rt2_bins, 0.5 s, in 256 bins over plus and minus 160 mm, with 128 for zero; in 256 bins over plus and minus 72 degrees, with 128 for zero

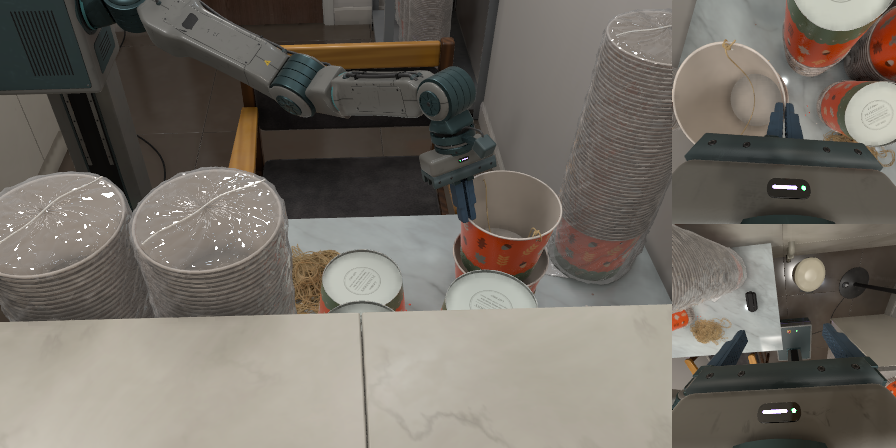R 715 59 522, 0 0 -100, 0 -100 0, 110. L 575 867 265, 29 21 -94, 36 -93 -10, 3. Camera 1377 656 1028, -72 -1 -70, 1 100 -2

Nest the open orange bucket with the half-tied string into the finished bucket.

0 128 128 128 128 128 128 0 128 128 65 128 128 128 255
